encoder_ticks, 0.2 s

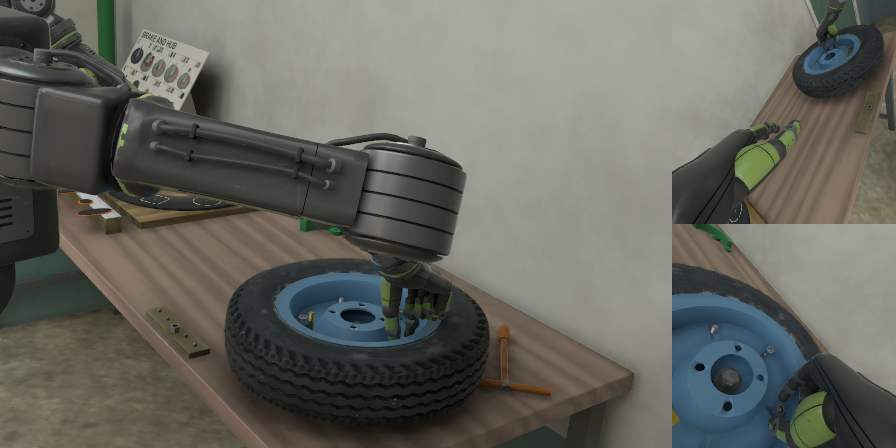R joints 81 57 -106 102 46 -43 59, 526 -254 84, 0 0 -100, 99 16 0, 10, tips 15 30 124, 15 65 126, 7 45 65, -10 41 59, -22 41 53. L joints 71 86 -66 113 104 -60 -21, 415 337 252, -1 -1 -100, -71 71 0, 32, tips 68 -88 86, 32 -130 110, 5 -139 115, -21 -130 111, -46 -110 96. Torso joints 468. Base. Camera -275 -885 607, 68 65 -34, 71 -70 7
2975,2693,837,3209,2572,1561,2720,10,15,30,124,15,65,126,7,45,65,-10,41,59,-22,41,53,2855,3026,1299,3328,3234,1361,1805,32,68,-88,86,32,-130,110,5,-139,115,-21,-130,111,-46,-110,96,468,0,0,2048

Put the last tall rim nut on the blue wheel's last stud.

2976,2695,837,3210,2573,1561,2718,10,15,29,124,15,65,126,7,44,68,-10,39,63,-21,39,58,2855,3026,1299,3329,3234,1361,1805,32,69,-87,86,32,-130,109,6,-139,116,-21,-130,111,-46,-111,95,468,0,0,2048
